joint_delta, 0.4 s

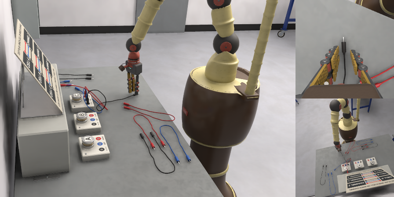R joints 30 19 40 100 -10 24 137, 420 -245 859, -8 -4 -100, -38 92 0, 30. Torso joints 284. Base. Camera 929 1383 1736, -30 -83 -48, -95 30 8

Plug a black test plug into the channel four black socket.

R501510505493493489504500 B500500500
